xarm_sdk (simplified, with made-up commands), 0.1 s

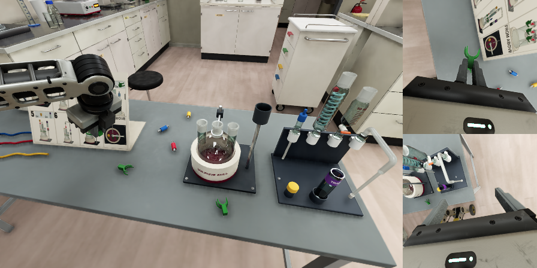R 372 -505 337, 33 14 -93, -7 -98 -17, 110. L 460 355 184, 18 44 -88, 92 -38 0, 12. Base. Head 8 42. Camera 123 11 515, 74 10 -67, 14 -99 0
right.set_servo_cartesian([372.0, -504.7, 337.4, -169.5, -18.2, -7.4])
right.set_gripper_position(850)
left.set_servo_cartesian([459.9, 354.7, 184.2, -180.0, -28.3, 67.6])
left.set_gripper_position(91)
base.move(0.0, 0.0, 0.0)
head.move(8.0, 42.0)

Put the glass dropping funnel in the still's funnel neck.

right.set_servo_cartesian([410.4, -472.4, 329.1, -167.8, -20.3, -5.5])
left.set_servo_cartesian([460.0, 354.7, 184.1, -180.0, -28.2, 67.6])
left.set_gripper_position(0)
base.move(0.1, -0.1, 0.0)
head.move(7.9, 42.0)
